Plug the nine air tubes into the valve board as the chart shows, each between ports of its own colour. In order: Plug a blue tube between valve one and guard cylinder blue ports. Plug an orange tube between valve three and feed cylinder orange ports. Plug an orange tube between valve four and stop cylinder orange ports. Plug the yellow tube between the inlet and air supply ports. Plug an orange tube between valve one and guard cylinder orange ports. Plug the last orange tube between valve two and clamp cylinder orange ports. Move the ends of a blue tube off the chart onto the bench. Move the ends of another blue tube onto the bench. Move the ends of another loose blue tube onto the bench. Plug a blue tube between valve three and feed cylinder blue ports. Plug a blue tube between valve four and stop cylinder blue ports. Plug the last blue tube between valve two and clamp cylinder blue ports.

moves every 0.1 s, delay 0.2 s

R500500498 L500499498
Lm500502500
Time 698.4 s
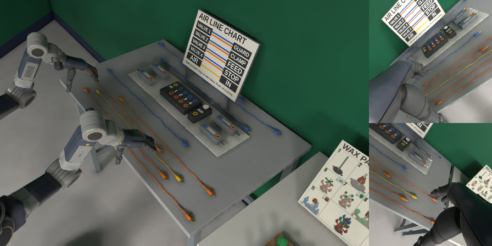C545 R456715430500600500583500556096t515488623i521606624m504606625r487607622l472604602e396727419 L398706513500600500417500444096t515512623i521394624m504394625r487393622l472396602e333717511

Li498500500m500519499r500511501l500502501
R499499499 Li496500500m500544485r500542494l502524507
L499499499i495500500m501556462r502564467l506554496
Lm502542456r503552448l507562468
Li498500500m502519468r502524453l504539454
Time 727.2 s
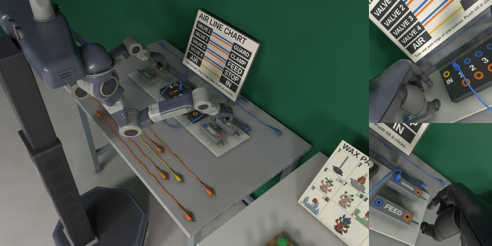C545 R537747496505600499583497556016t515525624i515569626m506543574r490541566l479539559e446728480 L467747588502600508422506437016t515475624i515431625m507457574r490460566l478461560e383732542

R487502452485499489500 L461503489513501512500
R487502452484499490500 L461503488513501513500
R487502453484500490500 L462503489513501513500
R487502453485500489500 L462503490513501513500
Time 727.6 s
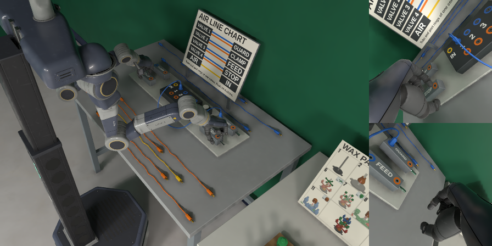C545 R532748474521595476582497557016t515525624i515569626m506543574r490541566l479539559e434733467 L449748585485595528421505439016t515475624i515431625m507457574r490460566l478461560e369734540

R487503453485499489500 L462505490513500512500
R488506455485499490500e465491455 L464509490513500512500
R490516461485500490500e467486457 L470518491513500512500
R492526469485500490500 L477528493513500512500
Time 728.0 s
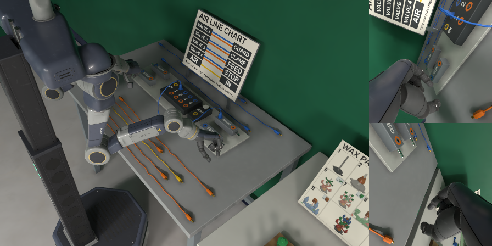C545 R526749450536580452581498559016t515525624i515569626m506543574r490541566l479539559e415732445 L430750581467581549420503440016t515475624i515431625m507457574r490460566l478461560e352732542

R494535478487500490500 L483536495512500512500e490498509
R496539486488499491500 L488538497511501511500
R496532492491499494500 L492530498508501508500
R497521496495499496500 L494520498505500505500
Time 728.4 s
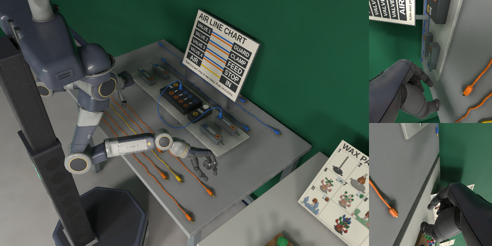C545 R523761440545565439581499559016t515525624i515569626m506543574r490541566l479539559e406727436 L422761579456565562419501441016t515475624i515431625m507457574r490460566l478461560e347731545

R499510498497500498500 L496510499
L498502500501500501500
L499500500
hold
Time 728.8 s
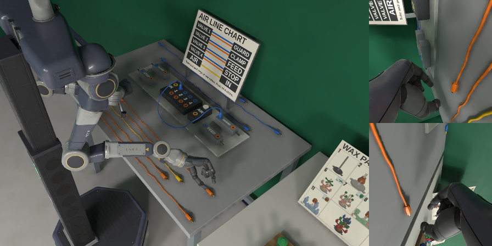C545 R523769438549557434580500559016t515525624i515569626m506543574r490541566l479539559e402727439 L420769579452558567419500442016t515475624i515431625m507457574r490460566l478461560e347731546

hold
hold
R499500500
L500500499
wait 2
L499500500
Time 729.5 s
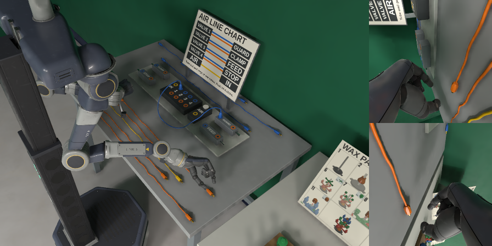C545 R523769438549557434581500559016t515525624i515569626m506543574r490541566l479539559e403727440 L420769579452557567419500442016t515475624i515431625m507457574r490460566l478461560e347731546

hold
R500503500 L499503500
R500509500 L499509500
R500516500 L499516500
R500521500 L499521500499499500500
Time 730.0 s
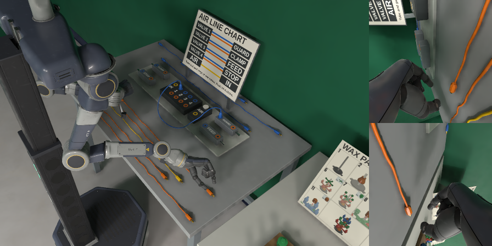C545 R523771438549557434580500559016t515525624i515569626m506543574r490541566l479539559e403727440 L420771579452557567419500442016t515475624i515431625m507457574r490460566l478461560e347731545

R500521500 L500521500
R500518500 L500517500
R499513500 L499512500
R499507500 L499508500
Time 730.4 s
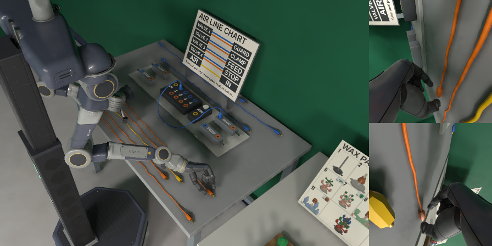C545 R524780438549557434581500559016t515525624i515569626m506543574r490541566l479539559e404729445 L420779579451558566419500441016t515475624i515431625m507457574r490460566l478461560e349732545

R499503500
L499501499
hold
Ri500500499 L499501500500500500500
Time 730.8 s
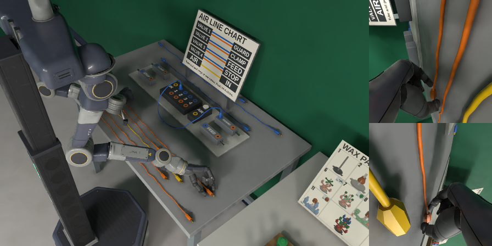C545 R524781438549557434580500559016t514525624i515569626m506543574r490541566l479539559e405729446 L420781579452558566419500441016t514475624i515431625m507457574r490460566l478461560e349732545

Lt501500500
Rt501508500i501491500 Lt501492500i501508500
Rt502506499i501494499 Lt501494499i501507499
Rt503521494i503479494m500500498r500500497l500501498 Lt503479494i504522493m500500498r500499498l501499498
Rt505534485i507466484m500500497l501500497 Lt505467486i507534485m500500497r500500497
Rt505534484i507467483m500500497r500500497 L499501499t505467484i507534483m500500497l501499497
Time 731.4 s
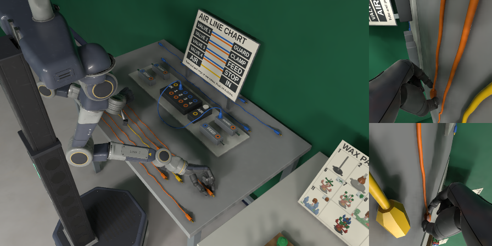C545 R524781438549557434580499559009t514530624i515565625m506543574r490541566l479539559e405729446 L420781579452557566419500441008t514469624i515435625m507457574r490460566l478461560e349732545

Rm500500497r500500497l501501497 Li506531484m500500497r500500497
Rt504529486m500500497r500500497l501500497 Li506532483m500500497r500500497l501500498
Rm500500497r500500497 Lt504470485m500500497l500500498
Rm500500497r500500497l500500498 Lm500500497r500500497l500500498
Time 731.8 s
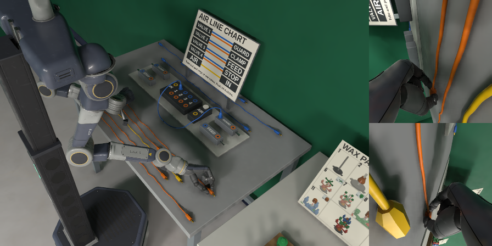C545 R524781438549557434580499560000t515537622i516560624m507543570r490541562l479540556e405729446 L420781579452557566419500441000t515463622i516440624m507457570r490460563l479460557e349732545

hold
Rm500500497r500501497l500501498 Li506532483m500500497r500499497l500499498
hold
Rm500500497 Lm500500497r500499498l500499498
R498499499501501502500m500501498r499501498l500501499 L500498499498500500500
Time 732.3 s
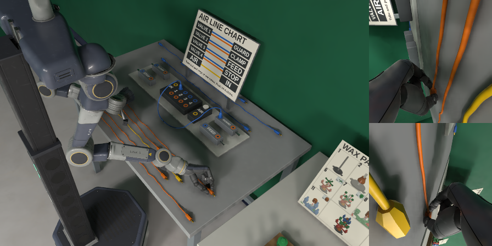C545 R524781438549557434580499560000t515537622i516560624m507543567r490541559l479540553e405729446 L420781579452557566419500441000t515463622i516440624m507457567r490460559l479460554e349732545

R498492500503501503500 L501492498496501498500
R498481502507500504500t504527488i506471486m500501499 L502482497493501496500t504473487i506529485m500499499r500499498l500499498
R498469505510501507500t503519492i504478491m500501498r500501499l500501499 L504472496490501494500t503480492i504522490m500499499
R498462507512501509500t502511496i503486495 L506465496487502492500t502488496i502515495m500499498
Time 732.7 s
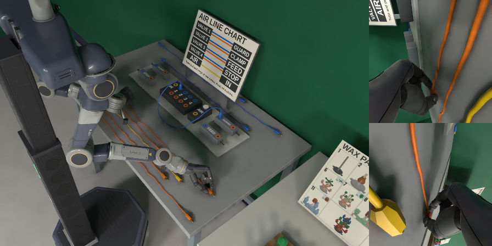C545 R524780438547560435581500559000t515537622i516560624m507544564r490542556l479541551e405729444 L421780579453560565419500441000t515463622i516440624m507457564r490459557l478459552e349732545

R499459510514500510500t501510496i502487495r500501499l500501499 L506462496486502492500m500499499r500499499
R501461513515500510500t502513495i502485494 L508462496485502491500t502483493i503519492
R504465516515501510500t502517494i502481493m500500501 L511466496485502491500t503478491i504522490
R506469517515501511500t503521492i504478491l500500501 L514470497485502491500t503475489i505525488
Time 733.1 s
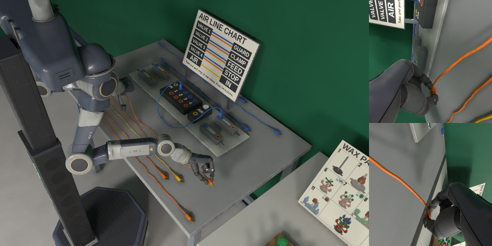C545 R523765442538576447582499558002t515536623i517560624m507545562r490543556l478542550e408728436 L424766576461576553417497444002t515465623i516440624m507455562r490458556l478458551e344731544

R507472519515501511500i504479491 L516473497485502491500
R507475521515501511500 L517474497485502491500t502484494i500517493r499499500
R507477522515500510500t503525489i504476488e550497568 L517476497485502491500t503488496i501512495
R507480523515500510500t505527487i501472485e546491550 L518479496485502491500
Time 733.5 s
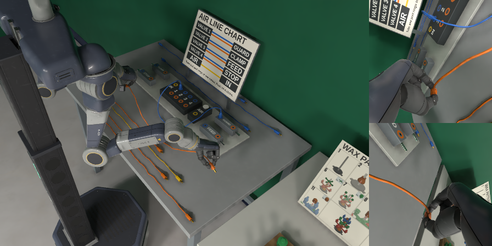C545 R525752450525591467582498557002t515535623i516559624m507545562r490543555l478542551e422734453 L431753574474590534415495447001t514464623i517441624m507455562r490457555l478458550e348732542

R506485526515500509500t508530485i502469483e536490533 L520484495485502491500
R505491530516500508500t509525489i503475488e524491523 L523489494485502491500
R504496534517500507500t508517493i502482492m500500499r500501499l500500499e516492517 L526494494484502491500
R505498535517500507500t507512496i502489496e512493515 L527497495484502491500
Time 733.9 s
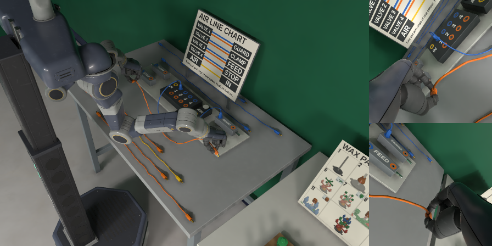C545 R529743464511599492582495556001t512536623i516559624m507545563r490543555l478542551e444730477 L441744571489599509412495452002t515465623i516440624m507455562r489457555l478458550e362734540

R506499534516500507500t504512496e513492515 L527499495485502491500t502485495i502514495
R509499531515501508500r500500501l501500500 L527499495485502491500t502487496i502512496
R513499526514501510500 L527499495485502490500t502485495i502514495
R517499522513500512500t500515495i502486495m500500501l501500501 L528499494485502490500t502486495
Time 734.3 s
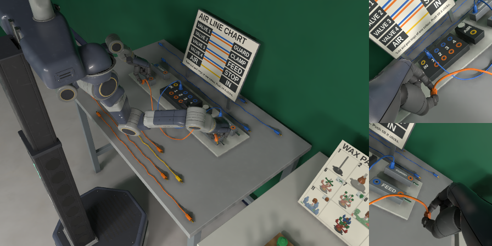C545 R531743478502599515583490555003t517535623i516559624m507545562r490544555l477542550e448727482 L453743567500599488411495456002t515465623i516441624m507455562r489457555l478458550e369734540

R519500520512500513500 L527499494485502491500
R519501518511500513500t501517494i503484494 L526501494485502491500
R516503515511500512500t502520492i504480492 L522505495486502491500t502482493i503518493
R511506511509500510500t502524490i504476490 L515507497488501492500t503478491i504522491
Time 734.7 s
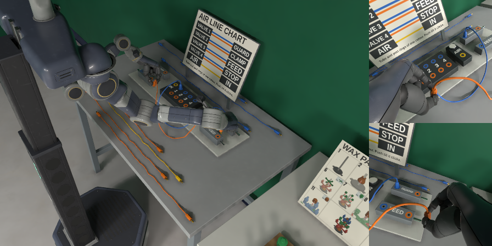C545 R539743491482591537585495553002t516535623i516560624m507545562r490544556l478542551e464718488 L468742563513592462408497460002t515465623i516440624m507455562r489457555l478458550e378733541

R506507507507500507500t503527488i504473487 L508507499491501494500t503475488i505525488
R502504503505500503500 L502506499495500496500t503475489i505524489
R499501501t505519493i500481492m500500499r500500499l500500499 Lt502483493i503517493
R498500500t506514495i502487495 Lt501488496i502512496
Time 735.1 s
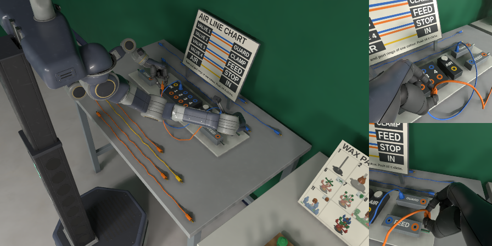C545 R544745495470583547585500553001t514536623i519559625m507545563r490544556l478542551e470715487 L474745562520583448407499463001t515464623i516441624m507455562r489457555l478458550e378733542

Ri502488496 L499499500500500500500
Rt504514496l500500501
Rt502513496m500500501 Lt502485495i503515495
R499499500r500500501
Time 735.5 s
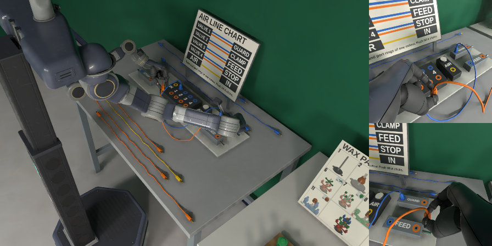C545 R544745495470582549585499553002t516535623i516559625m507545562r490543555l478542550e470715487 L474746561522582447407500462002t515465623i516440624m507455562r489457555l478458550e378733541

hold
hold
Rt501513496
hold
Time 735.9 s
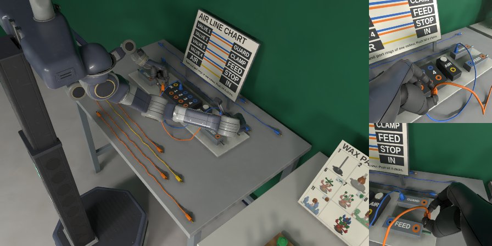C545 R544745496470582549585499553003t517535624i516559625m507545563r490543556l477542551e470715487 L475746561522582447407500462002t515465623i517440625m507455562r489457555l478458550e378733541

hold
hold
hold
hold
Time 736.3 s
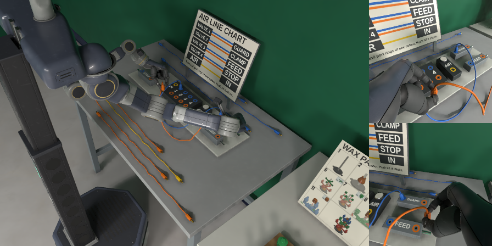C545 R544745496470582549585499553003t516535624i516559625m507545563r490543556l478542551e470715487 L474746561522582447407500462002t515465623i517440625m507455562r489457555l478458550e378733541

hold
R494501505 L508501502499496500500
R489502511 L518502504499491500500
R486505516501500499500t500512496i502488496 L526502505499487500500t503486495i501514495
R486507516e482506508 L530503506499485500500t504482494i502518493e517497497
R489513510e487504505 L531503507499484500500t504479492i503521491
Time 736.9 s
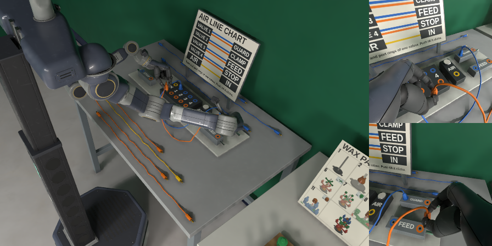C545 R541746499470582549585499553003t516535624i516559625m507545563r490543556l478542551e468716488 L480746563526581448411499454002t515465623i517440625m507455562r489457555l478458550e380733542

R495517504 L529505506499485500500t504475489i504524489
R498520501 L519513503499490499500t504473488i505527487
R499520500 L508520501500495499500t504471486i504530485
R499519500 L501524501t504470485i505531484
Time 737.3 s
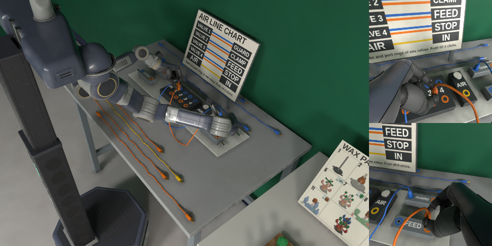C545 R538754503471582550585498553002t515535624i516560625m507545563r490543556l478542551e461719489 L495750565537580453424498435001t516464623i517441625m507455562r489457555l478458550e387731540

R498517500 L499525500500499500500t504476489i505524489
R498513499 L498523500t501483494i503518493m500499499r500499499
R499509499 L498518500t500488497i502513496
R499506500 L499512500m499500500
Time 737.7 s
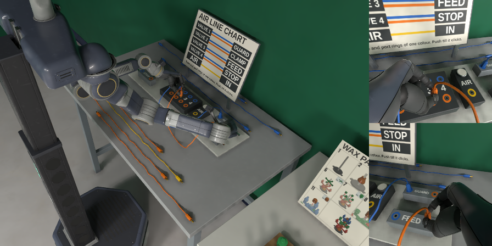C545 R538762503471582550585498553002t515535624i516560625m507545563r490543556l478542551e461720488 L496761566538580454425497434001t516464623i516441625m507455562r489457555l478458550e385732540

R499504500 L499507500t501488496r500501500
R499503500 L498505500i502513496
R499502500 L498503500t501489496i502512496m500500501
L499502500t501490497i502511497
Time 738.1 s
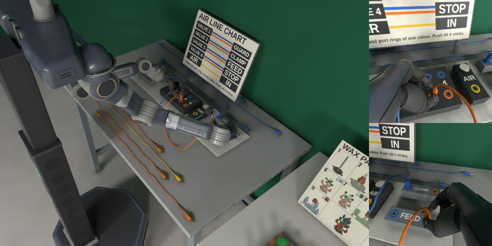C545 R538764503471582550585498553002t515535624i516560625m507545563r490543556l478542551e460720487 L496765566538580454425498433002t515465624i516440625m506455562r490457555l478458550e385732540

Rt502513495i502487495 Lt501487496i502514496
Rt502516494i503483494 Lt502485495i503516494r500500501
Rt502520492i503480492 Lt502483494i503518493
R498501500t503525489i505476488 Lt503478492i504522491
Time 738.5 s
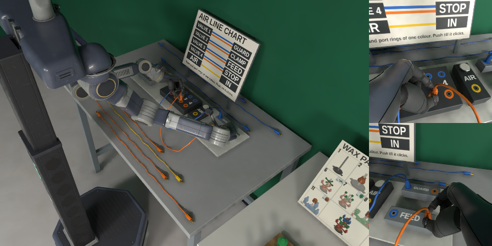C545 R538765503471582550585498553002t515535623i516559625m507545563r490543556l478542551e461720487 L496765566539580454425498433002t515465624i516441625m506455562r490457555l478458550e384732540

R498502500t503526488i505474487 L498503499t503473489i504526488
R498504500t503528488i505473487 L498505499t503473488
R498506500t503527488i505474488 L499506499t503473488i504527487
R498507500t503526489 L499508499
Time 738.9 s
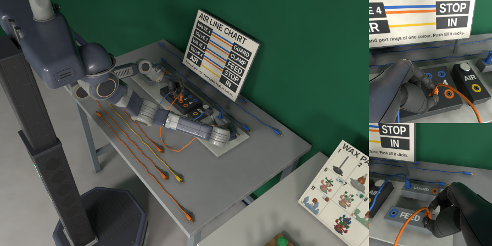C545 R538765503471582550585498553001t516536623i516559624m507545563r490543556l478542551e460720487 L495765566539580454425498433001t515464624i517441625m506455562r490457556l478458550e384732540

R499507499 L498509499
R499509499 L498510499
R498510500 L498512499
R498511500 L498513498
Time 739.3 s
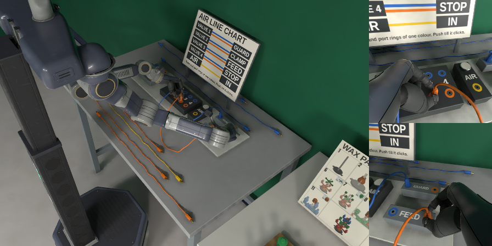C545 R538766503471582550585498553001t516536623i516559624m507545563r490543556l478542551e461721487 L495767566540580454426499433001t515464624i516441625m506455562r490457556l478458550e384732540

R498509500t502525489i504475488 L498512498
hold
R498507500 L499509498
R498504500t501524490i503475489 L499506498
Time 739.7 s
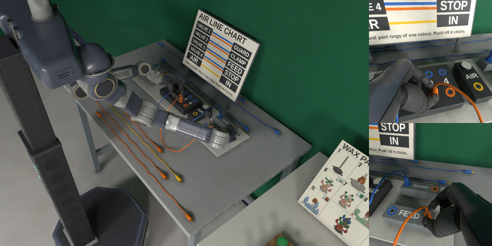C545 R538768503472582550585497553001t517536623i517559625m507545563r490543556l478542551e461721486 L495768566540579454426499433001t516464624i516441625m506455562r490457556l478458550e384732540

R498501501 L499503498
R498498501 L499500498
R498498500500500500500 L499500498
hold
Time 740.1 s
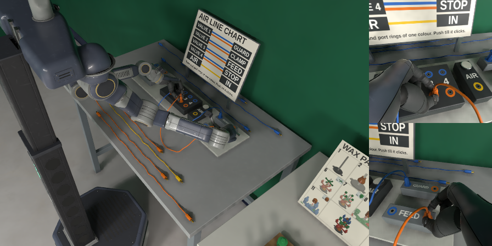C545 R538767503471582550585498553001t516536623i517559625m507545563r490543556l478542551e461721486 L495768566539580454426498433001t515464624i516441625m506455562r490457556l478458550e384732540

Rt501518494i502481493
Rt500510497i501489496r500500499
R499499500t500507498i501491497
Rt501503499i501497499r499500500 Lt502482493i503519492m500500502r500501502l500501501
Rt501500500i501500500r500500501 Lt501498498i501503498m500502507r500502506l501501503
Rt501499500i501502500 L499500499t500509500i499492500m500503508l501502506
Rt500497500i500503500 Lt500511500i499490500m500501508r500501507
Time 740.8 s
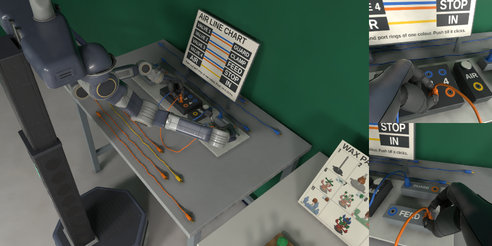C545 R538767503471582550585498553003t515535624i516561625m507545563r490543556l477542551e460721486 L495768566539580454426498433001t515464624i516441625m506455563r490458557l478459551e384732540

Rt500496500i500504500 Lt500511501i499490500m500500505
Rt500492500i499506500m500499505r500500503l501498503 Lt500505501i500495501m500499503r500501503l500500502
Ri499504500m499499506r500498506l501497505 Li500499501m500500502r500500502l500500502
Rm499500506r500498504l500499503 Lt500499500i500501500r500500501
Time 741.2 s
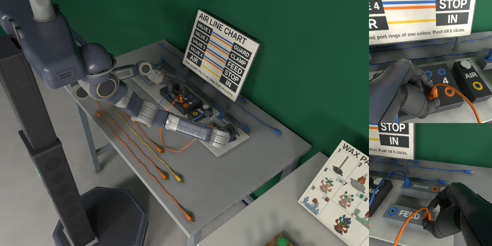C545 R538767503471582550585498553009t515531624i516564625m507545563r490543556l478542551e460721486 L495768566538580454425497434016t515475624i515431625m506457573r490459565l478460556e384732540

Rm499500506r500498505l501498503 Ll500500502
R499498500m500500505r500498504l501499503 L499498500l501500502
R499494499498500499500m500499504 L498493501501500501500l501501502
R500488498496500497500m500500502r500500502 L497486502503500502500l501501502
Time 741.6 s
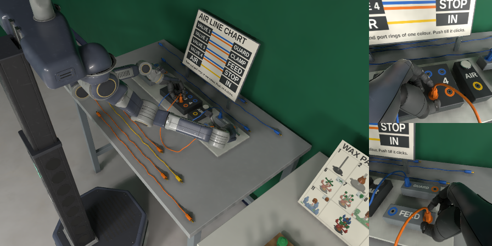C545 R538767503471582550585498553015t515526624i515568625m506544571r490541563l478539556e460721486 L495768566538580454425498433016t515475624i515431625m507457574r490460566l478460559e384732540

R500478497493500495500l500500502e495499507 L495476503505501504500
R499471497490499493500m500500501r500500501e493499509 L492468505506501505500
R494469497488499491500 L484466509508501506500l500500499
R488472496487500491500 L475470513509501508500
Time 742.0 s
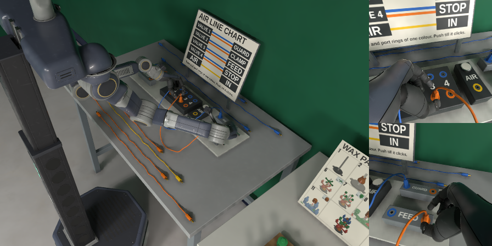C545 R539762502475586545585498553015t515525624i515568625m506544573r490540565l479539558e459721488 L494762567535583458425498434016t515475624i515431625m507457574r490460566l479461561e385732540

R479478496487500491500 L466478517510501509500
R472484496487499491500 L459485520511501509500
R472489495487497492500 L455492521511501509500
R475493493488495492500 L454497521511501510500
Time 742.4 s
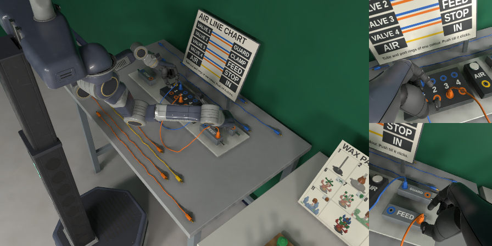C545 R533750499488596524584497554015t515525624i515568625m506543574r490540566l479539560e445726487 L482749574524593471425499434016t515475624i515431625m507457574r490460566l479461560e383732541

R481496490489492493500 L454499522511501510500
R485499488489490494500 L455500522511501510500
R487501487490489494500 L455501522510501510500
R487501487490488494500 L454501522510501509500
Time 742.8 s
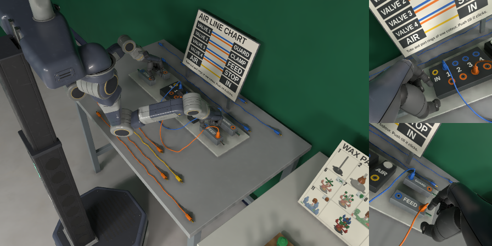C545 R524747496498600507580497560015t515525624i515568625m506543574r490540566l479539560e438730481 L464747584513598486424500435016t515475624i515431625m507457574r490460566l479461560e377733541

R486501487490489493500 L454501521511501509500
R486501487490489493500 L454501521511501509500
R486501487490489494500 L454501521511501509500
R486501487490490494500 L455501521511501510500
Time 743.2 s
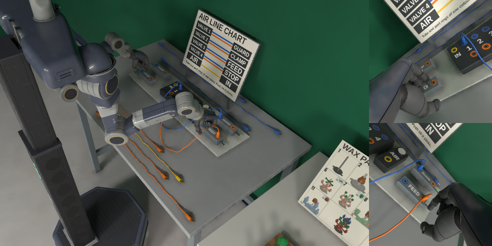C545 R519748490508599491568501573015t515525624i515568625m506543574r490540566l479539560e432733472 L444748595499600502423501436016t515475624i515431625m507457574r490460566l479461560e368734539

R483501490491493493500 L455501522511501510500
R479501495491497493500 L454501522511501509500
R472501501492502492500 L454502520511501509500
R465502508494507491500 L454502520511501509500e474493490
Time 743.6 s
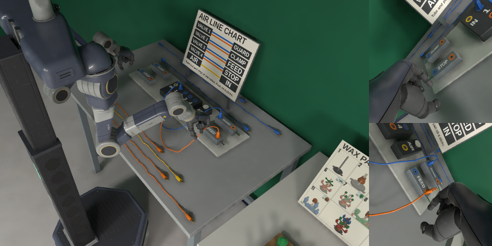C545 R512748484521595476557508582015t515525624i515568625m506543574r490540566l479539560e423734451 L421748607484596521422501438016t515475624i515431625m507457574r490460566l479461560e355733535

R461502512496510490500 L454501521511501509500e474492490
R460502514496512490500 L455501522511501509500e476492489
R460502514496512490500 L455502522511500509500
R461502514496512490500 L455503522511501509500
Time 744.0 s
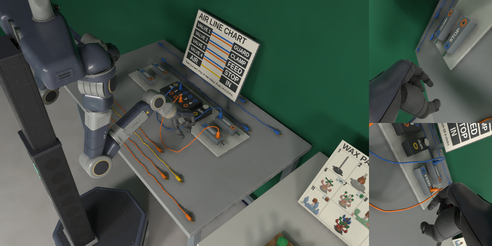C545 R497749488531588464567507574015t515525624i515568625m506543574r490540566l479539560e421727427 L400748617472588538421501439016t515475624i515431625m507457574r490460566l479461560e344730530

R464506512495511490500 L455504521511501509500
R468511510493510490500 L457507520511500509500
R474520507491506490500 L465516516511500509500
R481529503489503491500 L473526513510501508500
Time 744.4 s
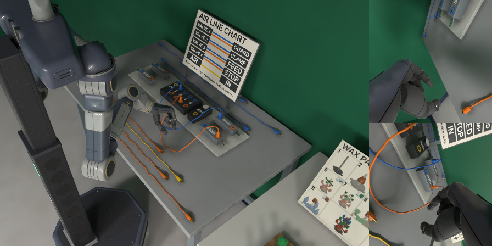C545 R480751494537580452579500561015t515525624i515568625m506543574r490540566l479539560e427728428 L380750628461576552420500440016t515475624i515431625m507457574r490460566l479461560e335725525

R486534500488501491500 L481534508509501507500
R489534499488500492500 L487538505509501507500
R492527499491500495500 L493530502506501505500
R495517499494500497500 L497519501504501503500
